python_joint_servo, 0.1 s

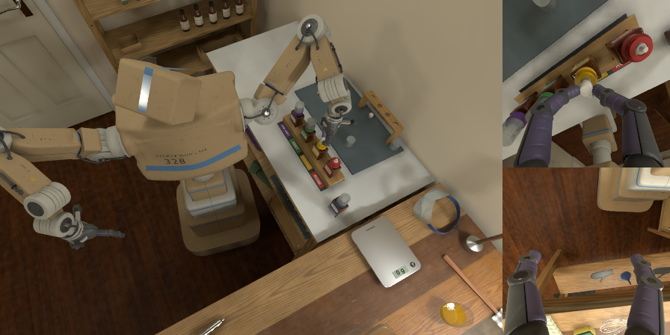R joints -14 140 24 126 -58 37 65, 301 -363 185, 0 0 -100, 0 100 0, 126, tips 0 -74 146, 0 74 147. L joints 43 140 -39 136 -71 33 -91, 112 515 169, 0 0 -100, 94 -33 0, 14, tips 0 16 146, 0 -15 146. Torso joints 476. Base. Camera 617 96 1145, -42 10 -90, 25 97 -1
right.servo_j([-0.239, 2.444, 0.411, 2.195, -1.005, 0.648, 1.128])
right.gripper.move(0.126)
right.move_thumb(0.000, -0.074, 0.146)
right.move_index(0.000, 0.074, 0.147)
left.servo_j([0.745, 2.441, -0.686, 2.374, -1.241, 0.579, -1.588])
left.gripper.move(0.014)
left.move_thumb(0.000, 0.016, 0.146)
left.move_index(0.000, -0.015, 0.146)
torso.move(0.476)
base.move(0.000, 0.000, 0.000)

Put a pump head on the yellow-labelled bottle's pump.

left.servo_j([0.747, 2.437, -0.692, 2.376, -1.239, 0.572, -1.585])
left.gripper.move(0.000)
left.move_thumb(0.000, -0.008, 0.134)
left.move_index(0.000, 0.019, 0.127)
